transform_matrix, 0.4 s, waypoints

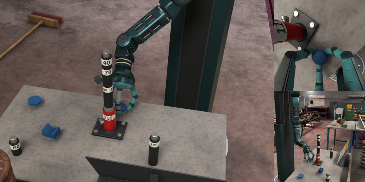R 389 -112 20, 29 10 -95, -90 -30 -31, 41, tips 0 -28 153, 25 14 153, -25 15 153. Base. Camera 1234 384 924, -68 -35 -64, -46 89 2
matrix: 0.314 -0.903 0.293 0.389 -0.949 -0.299 0.096 -0.112 0.001 -0.309 -0.951 0.020; gripper: 0.041; thumb: 0.000 -0.028 0.153; index: 0.025 0.014 0.153; middle: -0.025 0.015 0.153
base: 0.000 0.000 0.000

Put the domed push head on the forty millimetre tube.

matrix: 0.314 -0.903 0.294 0.389 -0.950 -0.298 0.097 -0.112 0.000 -0.310 -0.951 0.019; gripper: 0.018; thumb: 0.000 0.003 0.136; index: -0.012 -0.007 0.127; middle: 0.012 -0.006 0.128
